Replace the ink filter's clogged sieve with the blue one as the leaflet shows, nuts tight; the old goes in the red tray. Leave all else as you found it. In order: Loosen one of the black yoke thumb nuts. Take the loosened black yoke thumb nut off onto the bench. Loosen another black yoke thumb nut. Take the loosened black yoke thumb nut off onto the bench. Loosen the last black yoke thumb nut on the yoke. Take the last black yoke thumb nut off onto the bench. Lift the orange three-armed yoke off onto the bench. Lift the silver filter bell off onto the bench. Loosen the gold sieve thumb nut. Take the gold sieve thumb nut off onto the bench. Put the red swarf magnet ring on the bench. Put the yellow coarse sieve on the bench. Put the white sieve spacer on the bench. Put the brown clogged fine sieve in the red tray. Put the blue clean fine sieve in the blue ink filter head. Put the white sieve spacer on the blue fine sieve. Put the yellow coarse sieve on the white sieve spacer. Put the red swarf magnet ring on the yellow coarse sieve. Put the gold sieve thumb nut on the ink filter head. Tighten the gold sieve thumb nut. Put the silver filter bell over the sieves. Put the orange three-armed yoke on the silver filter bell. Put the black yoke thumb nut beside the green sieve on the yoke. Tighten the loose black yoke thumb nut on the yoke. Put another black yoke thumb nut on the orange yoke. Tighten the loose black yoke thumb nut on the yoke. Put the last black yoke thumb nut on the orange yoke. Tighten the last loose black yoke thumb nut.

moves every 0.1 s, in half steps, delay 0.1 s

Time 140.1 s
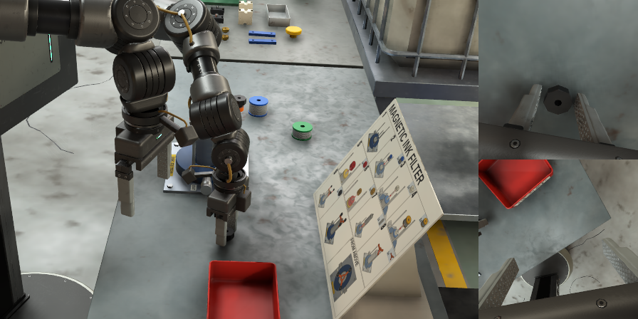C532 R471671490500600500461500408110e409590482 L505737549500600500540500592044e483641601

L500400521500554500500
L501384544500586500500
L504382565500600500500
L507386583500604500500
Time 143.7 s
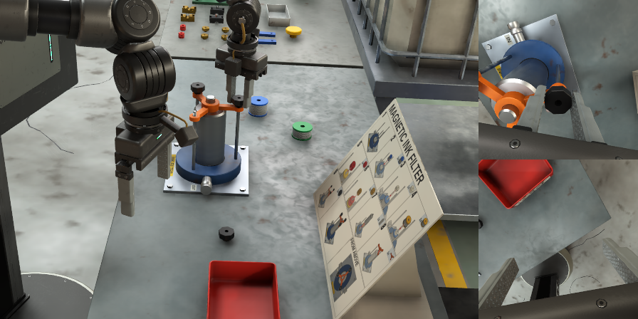C532 R471671490500600500461500408110e409590482 L510692616500600500590500455033e490601671

L500500500500372500500
L500500500500374500500e504510501
L500500500500374500500
L500500500500374500500
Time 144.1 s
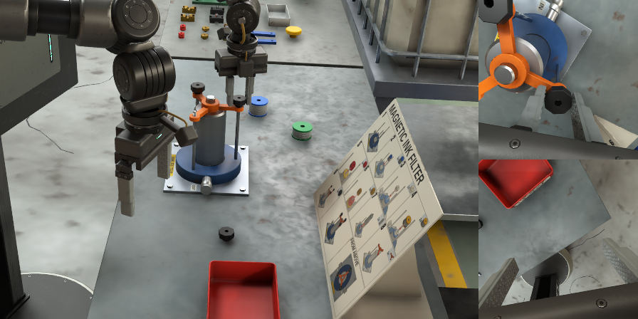C532 R471671490500600500461500408110e409590482 L510692616500600500593500537033e491604672

L500500500500372500500e504508501
L500500500500374500500e497492497
L500500500500372500500
L500500500500374500500
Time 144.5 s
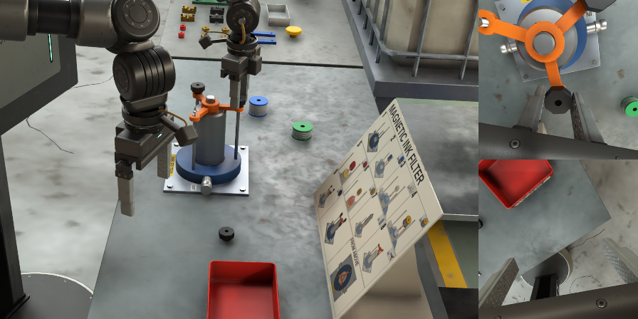C532 R471670490500600500461500408110e409590482 L510692616500600500534500594033e492605672

L500500500500372500500e500500500
L502498501500374500500e495490496
L502500501500372500500
L502500501500374500500e503506503
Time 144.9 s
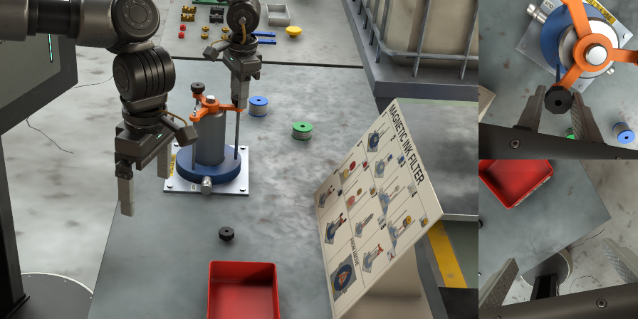C532 R471671490500600500461500408110e409591482 L510692616500600500453500588033e492605672

L502500501500372500500e498496499
L502500501500374500500e495490496
L502500501500374500500
L502500501500372500500
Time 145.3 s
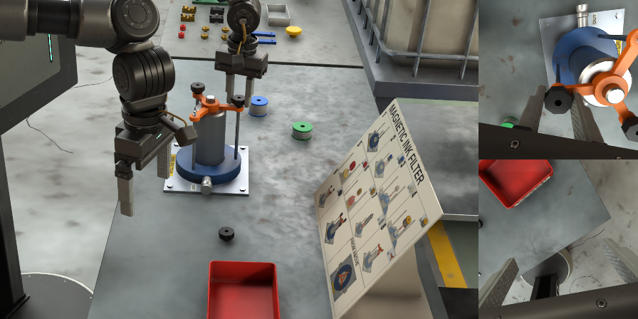C532 R471670490500600500461500408110e409590482 L510692616499600500403499524033e492604672

L502500501500372500500e500500500
L502500501501372498500e496490499
L500500500501372498500
L500500500500372500500
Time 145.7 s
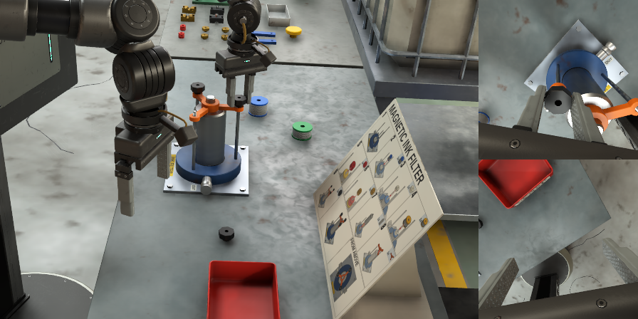C532 R471670490500600500461500408110e409590482 L510692616499600500418499443033e492605672

L500500500500382500500e505510504
L500500500500422500500
L500500500500464500500
hold
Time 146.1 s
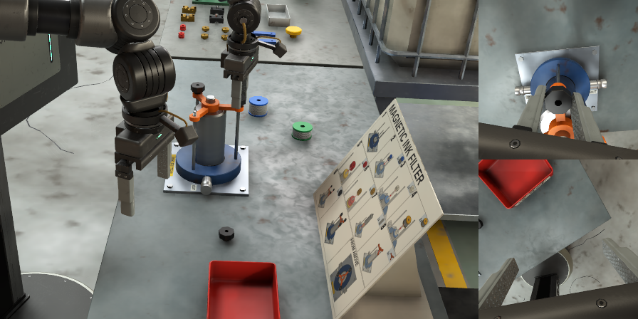C532 R471670490500600500461500408110e409590482 L510692616500600500470499405033e493607673

hold
hold
L500500500500500500510
L500500500500500500507
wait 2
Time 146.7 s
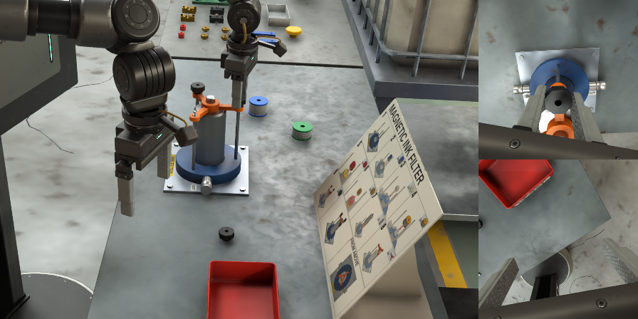C532 R471670490500600500461500408110e409590482 L510692616500600500472499404036e493607673

L500500500500528500500
L500498500500576500500
L500498500500616500500e494486495
L500498500501632498500
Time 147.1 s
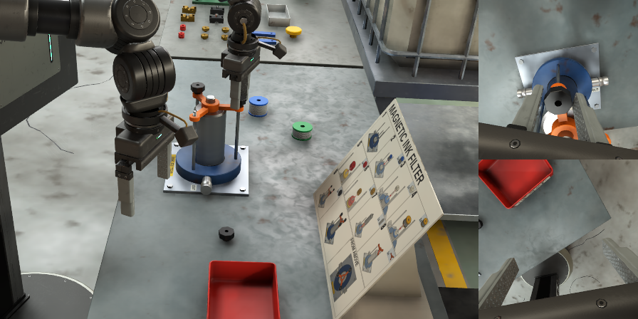C532 R471671490500600500461500408110e409590482 L510692616499600500453499412040e493606673

L499500502501634498500
L497500500500636500500e492482493
L500500500500634500500
L500498500500636500500
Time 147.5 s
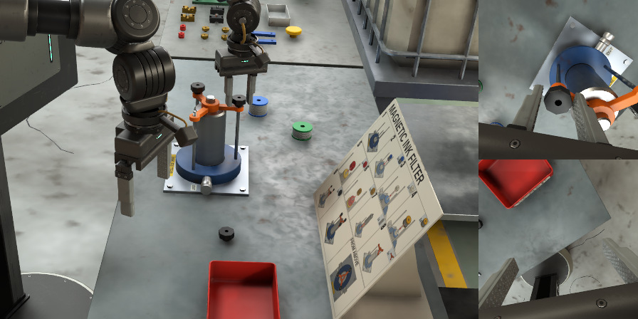C532 R471670490500600500461500408110e409590482 L510692616500600500402500480040e491604672

L500500500500636500500e490482494
L500500500500638500500
L500500500500636500500e498498499
L500498500500636500500
